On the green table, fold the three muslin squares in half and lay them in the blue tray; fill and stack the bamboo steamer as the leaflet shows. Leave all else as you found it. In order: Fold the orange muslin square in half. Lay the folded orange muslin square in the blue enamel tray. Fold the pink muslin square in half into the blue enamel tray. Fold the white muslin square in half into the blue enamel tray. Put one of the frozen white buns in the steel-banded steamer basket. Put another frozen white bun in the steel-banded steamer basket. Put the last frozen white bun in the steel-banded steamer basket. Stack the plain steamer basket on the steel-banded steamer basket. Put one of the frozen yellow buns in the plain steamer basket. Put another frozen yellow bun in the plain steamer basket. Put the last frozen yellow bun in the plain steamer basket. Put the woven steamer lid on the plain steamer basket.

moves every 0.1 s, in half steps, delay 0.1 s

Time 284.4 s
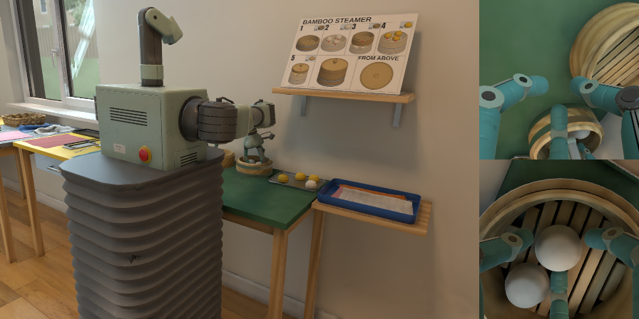C516 R526611615527596502448516416050t500464647i531518647m476514648e522543545 L468593611515596523459484590025t500520647i518490646m482490646e390536609

hold
hold
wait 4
R501494496
R501492496
hold
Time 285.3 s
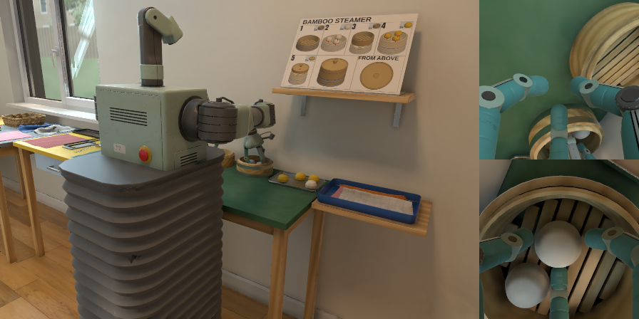C516 R526611615527596502448516416048t500464647i531518647m479513649e522543545 L468593611515596523459484590025t500520647i518490646m482490646e390536609

R499492496
hold
hold
hold
hold
Rt500495500i505503500
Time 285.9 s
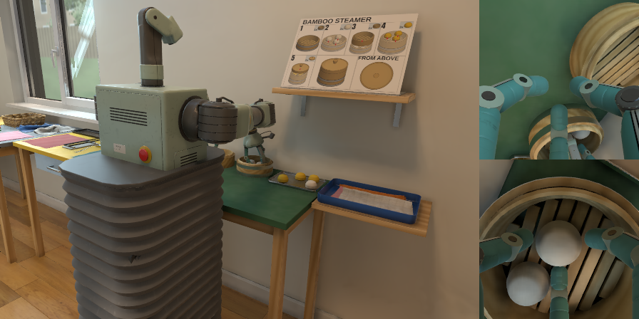C516 R526610615527596502448516416048t500464647i531518647m478513649e522543545 L468593611515596523459484590025t500520647i518490646m482490646e390536609

hold
Rt500496500i504502500
hold
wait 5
Rm507496500
hold
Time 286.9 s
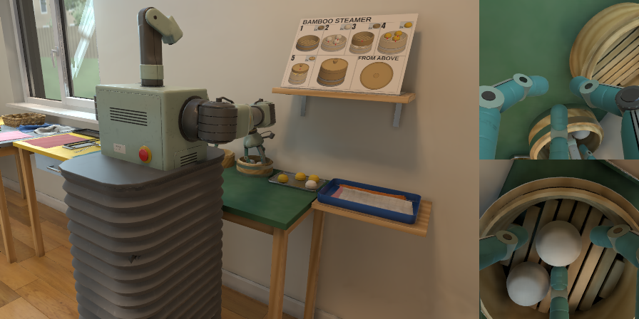C516 R526610615527596502448516416055t500459647i535520647m478513649e522543545 L468593611515596523459484590025t500520647i518490646m482490646e390536609

Rm508495499
Rm509495498
Rm509495497
Rm506496498
hold
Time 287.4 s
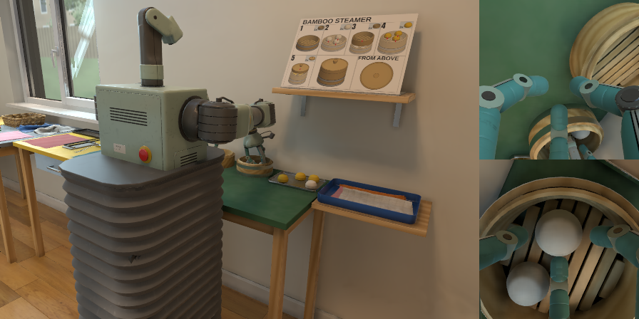C516 R526610615527596502448516416045t500459647i535520647m491505647e522543545 L468593611515596523459484590025t500520647i518490646m482490646e390536609

hold
hold
R499488496t500506500i494497500m495503501
R499476496t500505500i496498500m476514500
R500458494i497498500
R503444491
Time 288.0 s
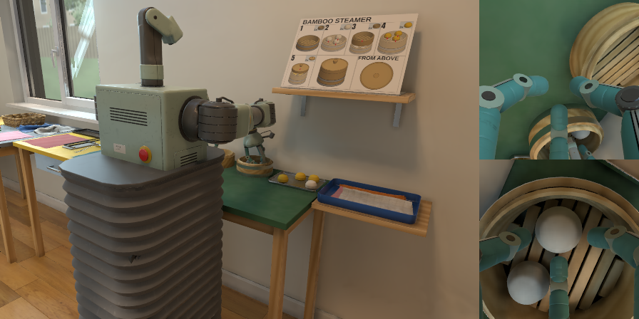C516 R525609615527596502448516416044t500463647i532519647m486508647e522542545 L468594611515596523459484590025t500520647i518490646m482490646e390536609

R511442474506502500500
R520448454515504501500e589476456
R530462430521508501500
R538478414527510501500
R541486406529510501500
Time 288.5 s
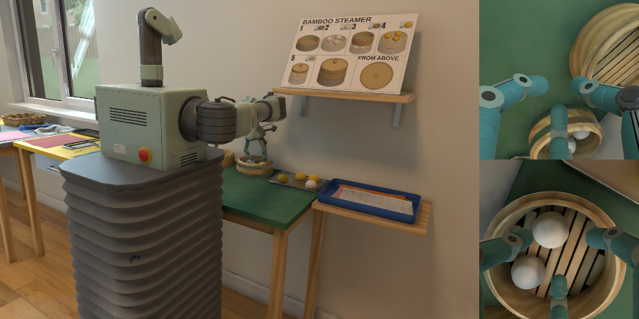C516 R528601610527596507447521418056t500464647i532518647m469518647e534536539 L468594611515596523459484590025t500520647i518490646m482490646e390536609

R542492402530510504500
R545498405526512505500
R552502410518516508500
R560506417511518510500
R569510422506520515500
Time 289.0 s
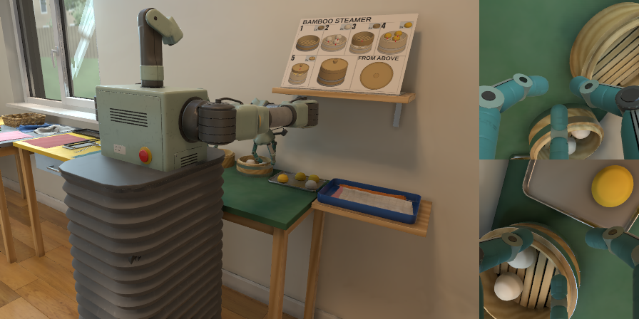C516 R536599594526594522440534427056t500464647i532518647m469518647e557538520 L468593611515596523459484590025t500520647i518490646m482490646e390536609

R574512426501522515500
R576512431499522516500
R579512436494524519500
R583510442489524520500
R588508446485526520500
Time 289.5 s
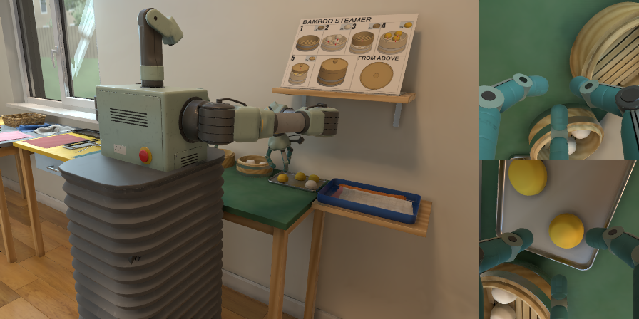C516 R550602580520596520428528437056t500464647i532518647m469518647e568541504 L468593611514596523459484590025t500520647i518490646m482490646e390536609

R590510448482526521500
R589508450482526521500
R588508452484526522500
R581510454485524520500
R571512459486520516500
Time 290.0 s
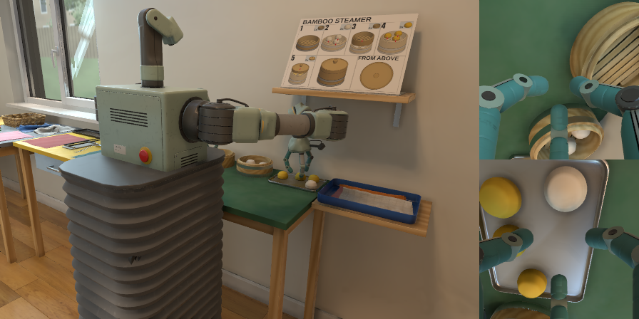C516 R567604570508599507415511449056t500464647i532518647m469518647e572542496 L468593611514596523459484590025t500520647i518490646m482490646e390536609

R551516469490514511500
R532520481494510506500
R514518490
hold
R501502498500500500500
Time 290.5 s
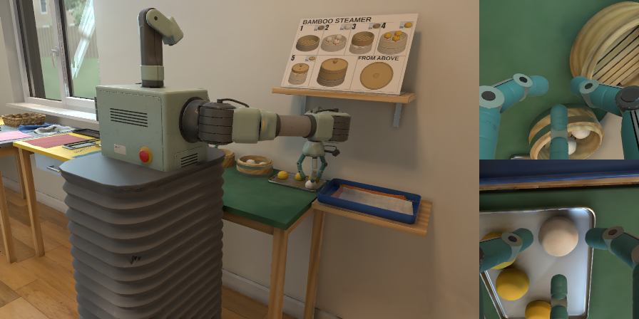C516 R577608564500600500410500457056t500464647i532518647m469518647e573543494 L468593611514596523459484590025t500520647i518490646m482490646e390536609

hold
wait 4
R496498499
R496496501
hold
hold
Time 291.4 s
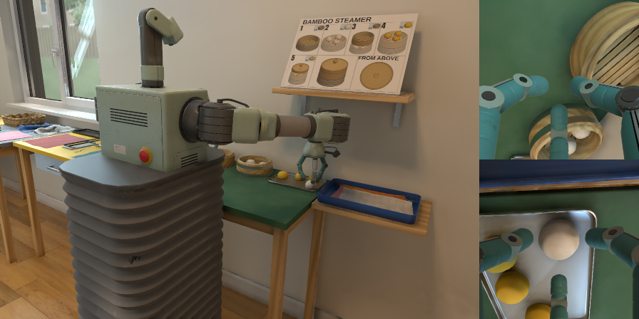C516 R577609564500600500410500457056t500464647i532518647m469518647e573543494 L468593611514596523459484590025t500520647i518490646m482490646e390536609

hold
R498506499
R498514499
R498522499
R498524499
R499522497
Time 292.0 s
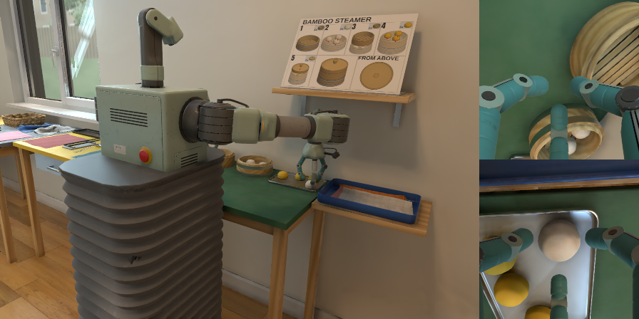C516 R577610565500600500410500457056t500464647i532518647m469518647e573544494 L468593611514596523459484590025t500520647i518490646m482490646e390536609

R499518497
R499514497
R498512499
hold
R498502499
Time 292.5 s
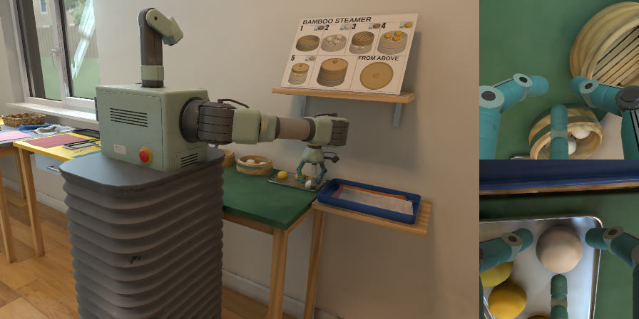C516 R577614565500600500410500457056t500464647i532518647m469518647e572547494 L468593611514596523459484590025t500520647i518490646m482490646e390536609

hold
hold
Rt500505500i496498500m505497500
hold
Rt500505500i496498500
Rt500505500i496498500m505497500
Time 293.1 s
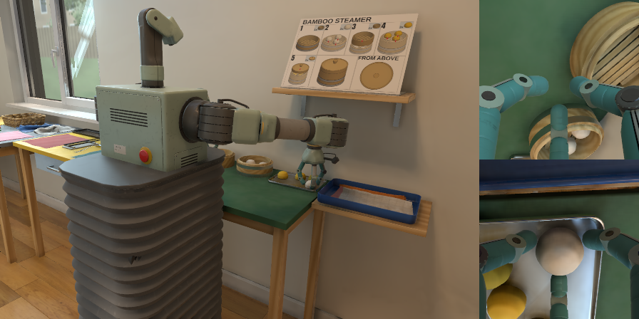C516 R577615565500600500410500457048t500468647i528516647m473516647e572547494 L468593611514596523459484590025t500520647i518490646m482490646e390536609

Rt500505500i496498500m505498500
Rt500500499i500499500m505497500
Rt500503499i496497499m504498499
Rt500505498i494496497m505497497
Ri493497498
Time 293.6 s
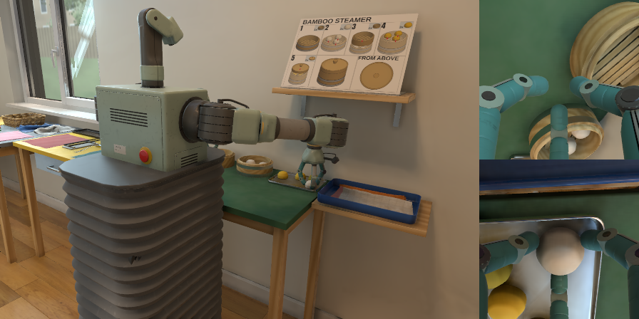C516 R577615565500600500410500457043t500471646i527515647m476514647e572547494 L468593611514596523459484590025t500520647i518490646m482490646e390536609

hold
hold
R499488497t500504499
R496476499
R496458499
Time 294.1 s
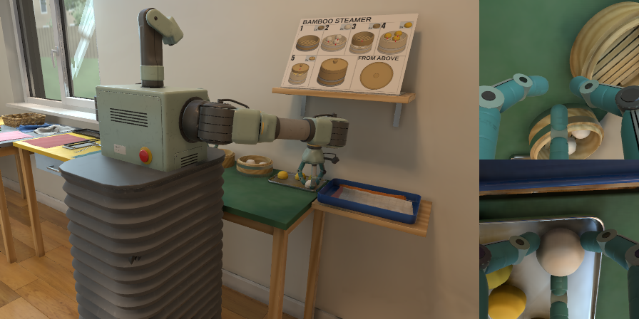C516 R577615565500600500410500457042t500471646i526516647m475514646e572547494 L468593611514596523459484590025t500520647i518490646m482490646e390536609

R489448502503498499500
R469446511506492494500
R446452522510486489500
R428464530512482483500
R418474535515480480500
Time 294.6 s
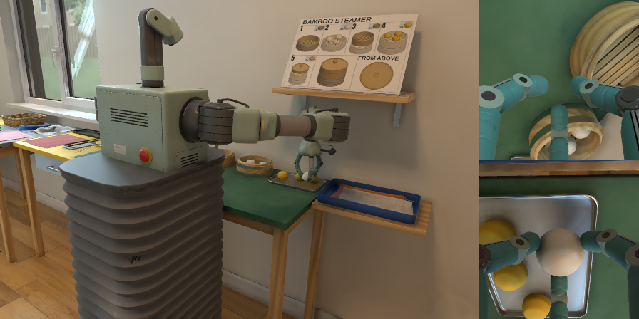C516 R573606567503600503412505453042t500471646i526516647m475514646e573543494 L468593611514596523459484590025t500520647i518490646m482490646e390536609

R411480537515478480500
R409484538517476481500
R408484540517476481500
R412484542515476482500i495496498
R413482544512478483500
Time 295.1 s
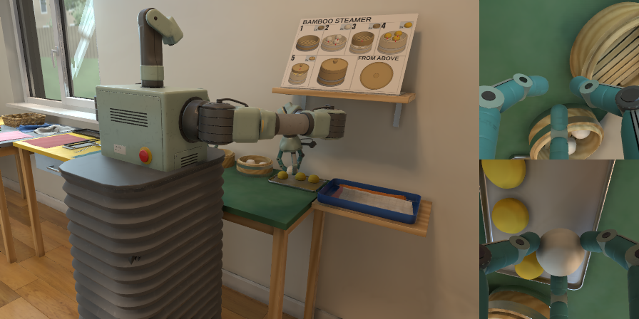C516 R557603575515598515421521442042t500471646i526516647m475514646e571542498 L468593611514596523459484590025t500520647i518490646m482490646e390536609

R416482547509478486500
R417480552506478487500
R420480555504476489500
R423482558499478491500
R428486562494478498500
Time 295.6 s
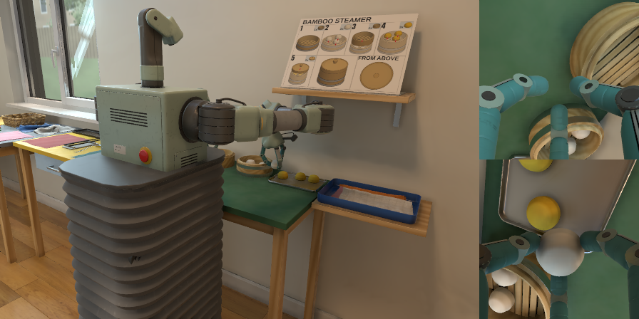C516 R541600585521595523433531433042t500471646i526515646m475514646e565540509 L468593611514596523459484590025t500520647i518490646m482490646e390536609

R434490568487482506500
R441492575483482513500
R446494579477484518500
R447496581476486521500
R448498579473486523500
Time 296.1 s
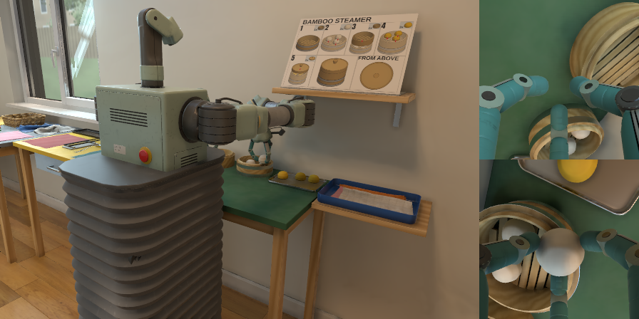C516 R529599599514598515441521422042t500471646i526515646m475514646e553537524 L468593611514596523459484590025t500520647i518490646m482490646e390536609

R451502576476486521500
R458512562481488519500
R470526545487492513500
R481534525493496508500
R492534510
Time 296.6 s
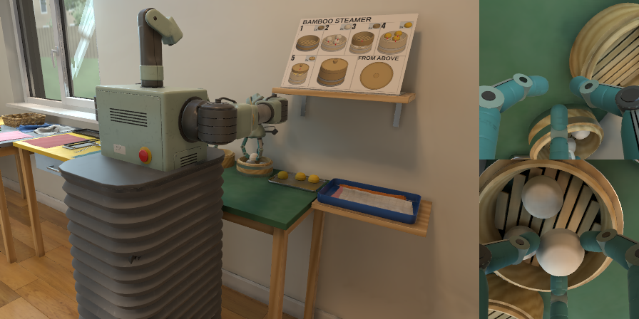C516 R520601611501600501446501416042t500471646i526515646m475514646e533538540 L468594611515596523459484590025t500520647i518490646m482490646e390536609

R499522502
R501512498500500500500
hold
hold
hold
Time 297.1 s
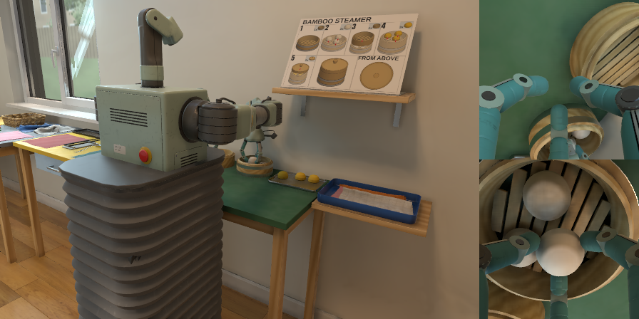C516 R519605613500600500446500416042t500471646i526515646m475514646e528541542 L468593611515596523459484590025t500520647i518490646m482490646e390536609

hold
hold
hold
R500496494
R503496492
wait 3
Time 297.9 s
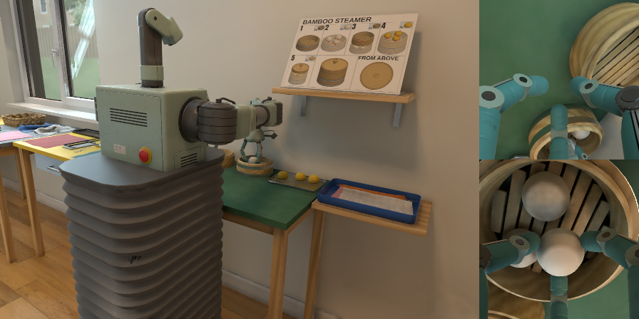C516 R519605612500600500446500416042t500471646i526515646m475514646e528541542 L468594611515596523459484590025t500520647i518490646m482490646e390536609

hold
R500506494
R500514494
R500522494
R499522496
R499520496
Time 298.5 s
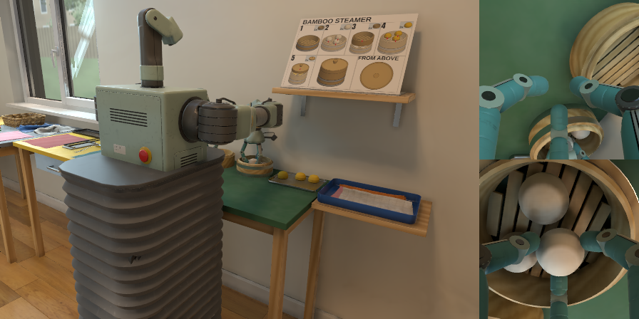C516 R520608612500600500446500416042t500471646i526515646m475514646e529542542 L468594611515596523459484590025t500520647i518490646m482490646e390536609

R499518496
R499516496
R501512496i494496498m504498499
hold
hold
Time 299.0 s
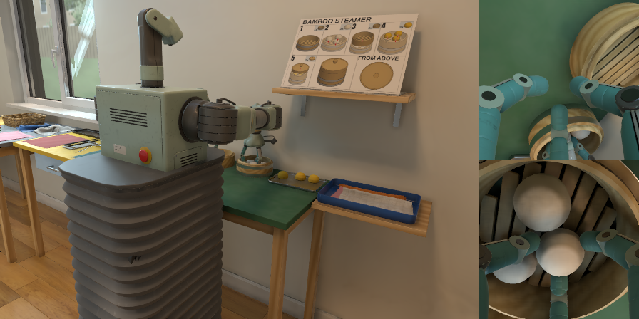C516 R520611612500600500446500416042t500471646i526515646m475514646e528544542 L468594611515596523459484590025t500520647i518490646m482490646e390536609

R499498496
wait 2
Rt500502499i497498499m502499499
Rt500499500i499500500m501500500
Rt500498500i501501500m499501500
Rt500497500i503501500m497501500
Rt500496500i504502500m496502500
Rt500496500m495503500
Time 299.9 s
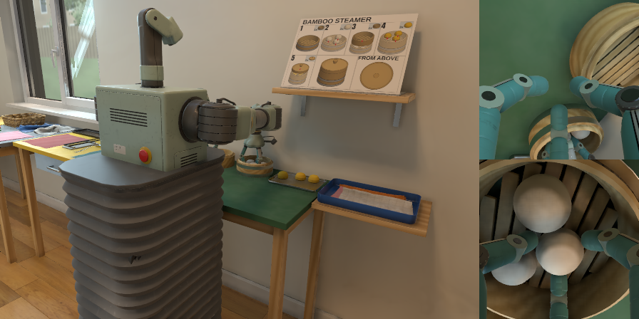C516 R520612612500600500446500416047t500468646i528516647m473515646e528545542 L468594611515596523459484590025t500520647i518490646m482490646e390536609

Rt500497500
hold
Rt500499500
hold
R499496496
R499494496
R499492496
R499490496
R499490496
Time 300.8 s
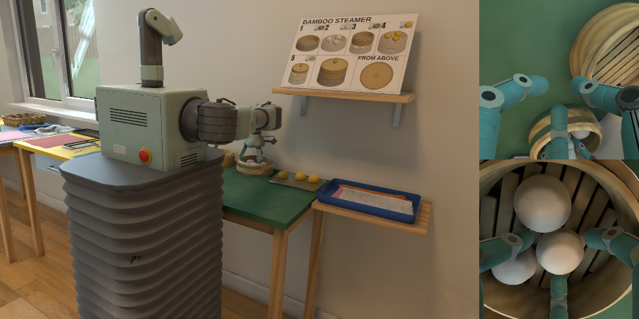C516 R520611612500600500446500416055t500464646i531518647m469518646e528545542 L468594611515596523459484590025t500520647i518490646m482490646e390536609

hold
hold
hold
hold
Rt500507503
hold
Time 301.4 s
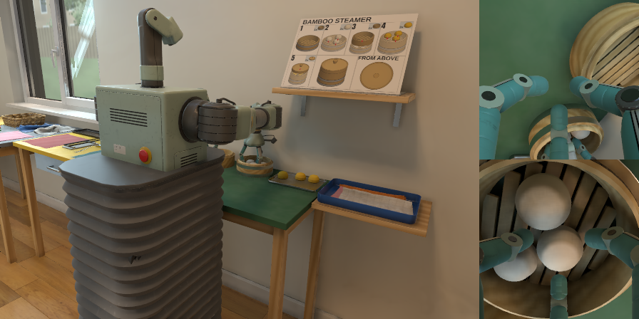C516 R519611612500600500446500416055t500464647i531518647m469518646e528544542 L468594611515596523459484590025t500520647i518490646m482490646e390536609

Rt500507503
Rt500509501
Rt500511500
Rt500513498
Rt500514497
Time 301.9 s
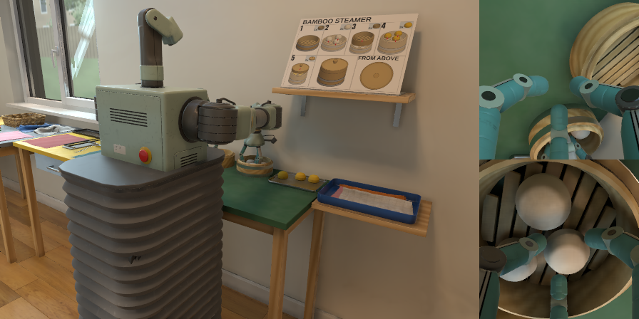C516 R520611612500600500446500416045t500479650i531518647m469518646e528544542 L468594611515596523459484590025t500520647i518490646m482490646e390536609

Rt500511497
hold
hold
hold
hold
hold
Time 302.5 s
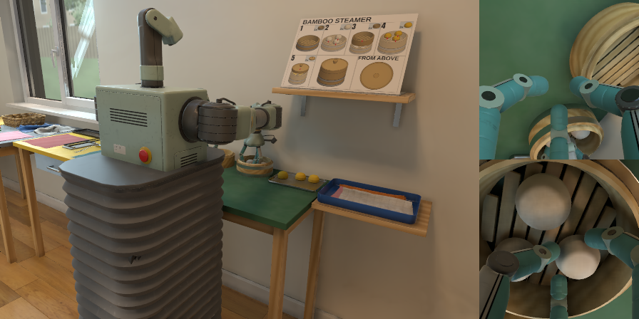C516 R519611612500600500446500416037t500492647i531518647m469518646e528544542 L468593611515596523459484590025t500520647i518490646m482490646e390536609

Lt500503501i502498502m498499502
Lt500524505i520488505m480488505
Lt500554500i549472500m451472500
Lt500574484i566462485m435462486
Lt500558480i557467477m443467477
Lt500535481
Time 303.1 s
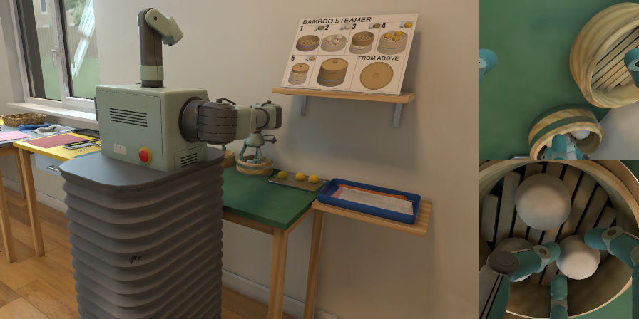C516 R519611612500600500446500416037t500492647i531518647m469518646e528544542 L468594611515596523459484590142t500586643i572458645m428458645e390536609

Lt500515490
hold
Li502499498m498499498
Lt500501498
hold
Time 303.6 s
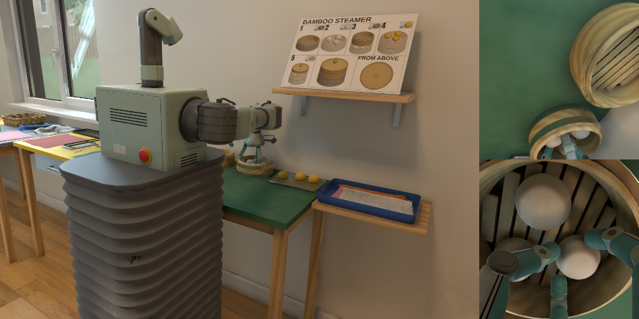C516 R519611612500600500446500416037t500492647i531518647m469518646e528544542 L468593611515596523459484590142t500609628i594446630m406445629e390536609

Rt500491500i491495500m509495500 Lt500500499
R499488496t500474500i498499500m502499500 L502498501
R500476494t500474500i502501500m498501500 L502498505
R500460494m496503500 L505498510497498501500
R503446491501502498500 L505500516495498502500
R514444477506506494500m499501500 L507500522495498502500
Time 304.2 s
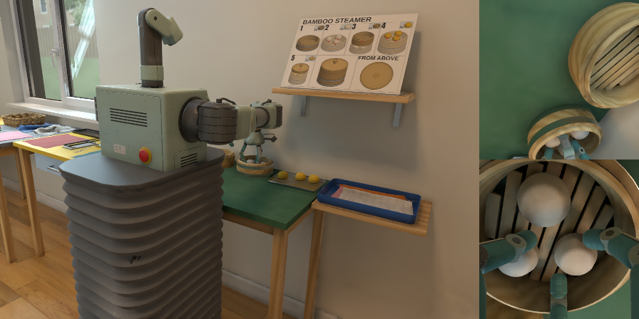C516 R519608612500600500446500416053t500466647i530517647m470517647e529542542 L468594612514596523459485590142t500609627i594446630m406445629e390536609

R529450459513514487500e574480456 L508500526494498504500e508504503
R543466441521520482500 L511500531494498504500e516502501
R552478427526526479500 L512500534492496504500e518504502
R556486422529528478500 L514500534492496504500e521502501
R557492420529528476500 L511502536492496504500e521502501
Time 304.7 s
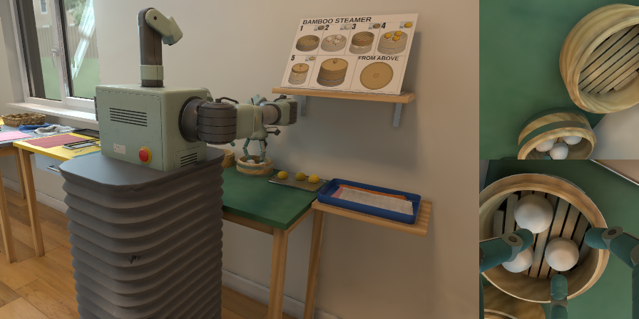C516 R525600606509599508439512421056t500464647i531518647m469518647e543538533 L469594617512597519458487590142t500609627i594446630m406445629e392537609

R560496423527530482500 L511502536492496504500
R565500427524534487500 L509500535
R568504437518540496500 L511500536494498504500
R569506446515542505500 L511502536494498504500
R569506452511544510500 L511502536492496504500
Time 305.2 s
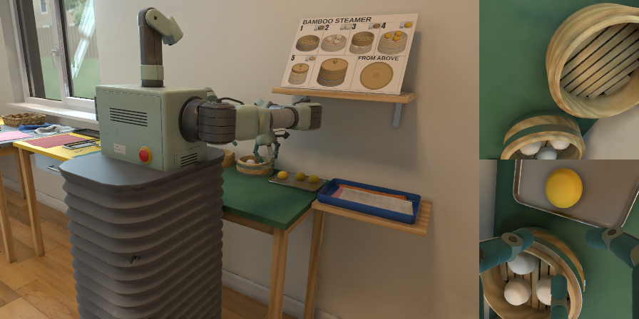C516 R538600592523595522427532440056t500464647i531518647m469518647e559539518 L471595624509599514456491589142t500609627i594446630m406445629e396536609

R570506456510544514500 L509504535492496504500
R571506461509544516500 L510504533492496504500
R574506464507544515500 L509506535492498504500
R579506472505544516500 L510508533492498504500
R584506482500544517500 L510510533494500504500
